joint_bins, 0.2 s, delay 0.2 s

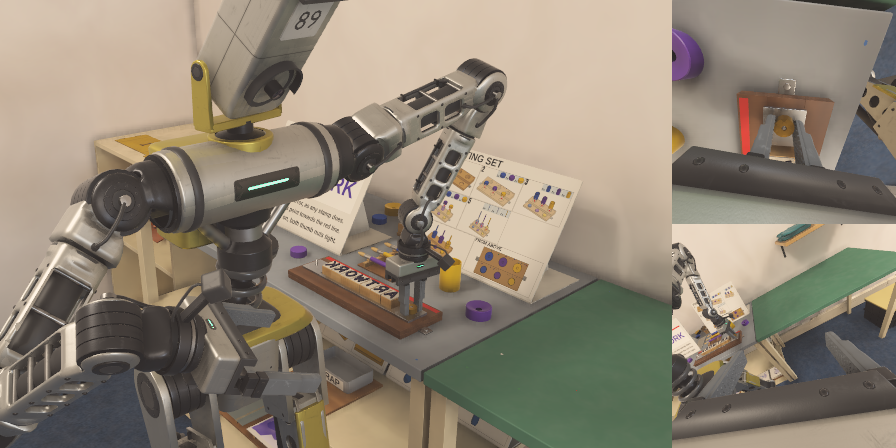R joints 23 46 0 115 -67 84 -32, 388 -172 1141, 10 92 -38, 97 -18 -18, 110. L joints -24 112 -78 134 -29 -26 -66, 24 415 842, 0 0 -100, -13 -99 0, 26. Torso joints 479. Base. Camera 974 -579 1579, -72 59 -37, 64 77 0

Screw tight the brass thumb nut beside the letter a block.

128 128 128 128 128 128 128 255 119 129 135 128 123 126 105 1 128 128 128 128
